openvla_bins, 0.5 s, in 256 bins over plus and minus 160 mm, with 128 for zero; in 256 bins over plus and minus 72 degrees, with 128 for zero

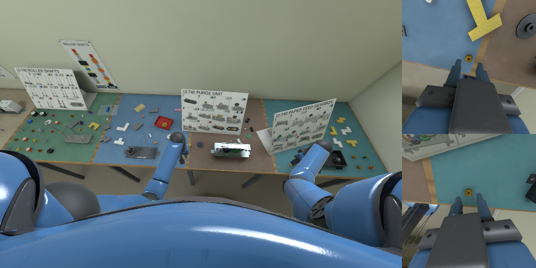R 585 175 899, 0 50 87, 97 -21 12, 35. L -118 135 923, 0 49 87, 100 -2 2, 36. Base. Camera 1726, 0 -50 -87

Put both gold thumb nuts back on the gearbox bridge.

128 138 145 128 128 128 96 129 137 144 128 128 128 99 128 128 128
